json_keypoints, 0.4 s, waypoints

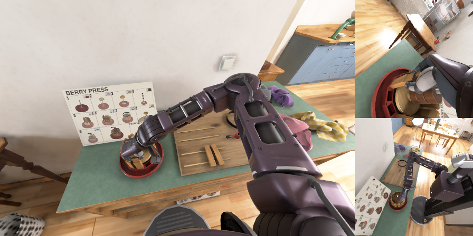R 355 109 935, 9 3 -100, 2 100 3, 12, tips 14 21 104, 13 55 106, 6 37 53, -8 36 47, -18 36 43. Base. Camera 129 -16 1384, 67 -13 -74, -19 -98 0
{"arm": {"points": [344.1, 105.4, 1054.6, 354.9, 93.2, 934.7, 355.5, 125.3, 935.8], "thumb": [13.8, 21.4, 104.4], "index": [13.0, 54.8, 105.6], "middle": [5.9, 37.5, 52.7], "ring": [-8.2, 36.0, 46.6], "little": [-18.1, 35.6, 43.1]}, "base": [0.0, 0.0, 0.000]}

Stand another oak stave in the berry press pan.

{"arm": {"points": [344.0, 105.4, 1054.9, 354.8, 90.5, 934.8, 355.6, 128.0, 936.1], "thumb": [13.6, 17.2, 104.4], "index": [12.6, 59.2, 105.5], "middle": [5.8, 37.5, 52.7], "ring": [-8.3, 36.1, 46.3], "little": [-17.3, 34.8, 43.9]}, "base": [0.0, -0.1, 0.000]}
